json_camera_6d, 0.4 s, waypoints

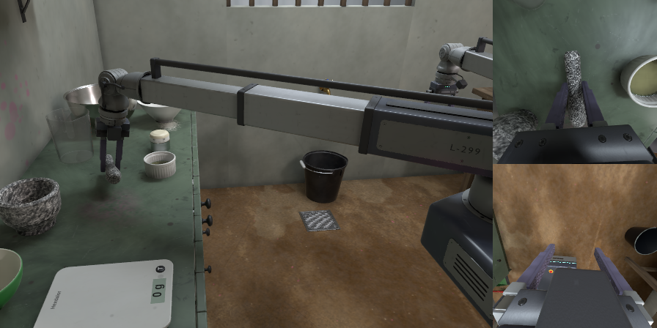R 691 -164 1429, -1 89 46, 99 -5 12, 80. L -370 8 1065, -20 88 44, 89 -2 45, 26. Camera 1365, 1 -89 -46
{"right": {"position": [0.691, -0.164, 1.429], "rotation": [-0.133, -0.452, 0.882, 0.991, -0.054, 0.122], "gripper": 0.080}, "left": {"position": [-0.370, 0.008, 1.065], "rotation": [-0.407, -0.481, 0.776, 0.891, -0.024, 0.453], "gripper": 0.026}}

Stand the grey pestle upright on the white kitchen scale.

{"right": {"position": [0.691, -0.163, 1.429], "rotation": [-0.133, -0.453, 0.882, 0.991, -0.052, 0.123], "gripper": 0.080}, "left": {"position": [-0.336, 0.035, 0.960], "rotation": [-0.379, -0.787, 0.487, 0.889, -0.163, 0.429], "gripper": 0.000}}
